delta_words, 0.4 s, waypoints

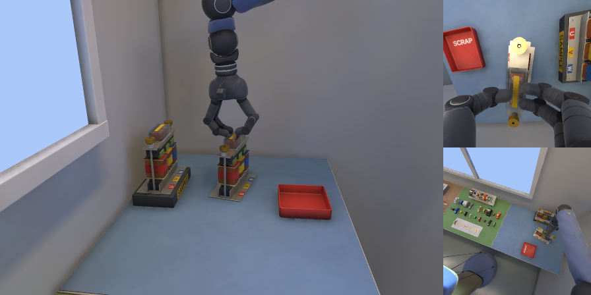R 29 308 972, 10 99 5, -94 8 33, 12, tips 0 -19 159, 15 17 159, -15 14 160. Base. Camera 1322, 0 34 94, 100 1 0

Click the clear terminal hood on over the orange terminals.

R right 2 down 16 tipaway 0 close 10t500505500i500496502m500494500
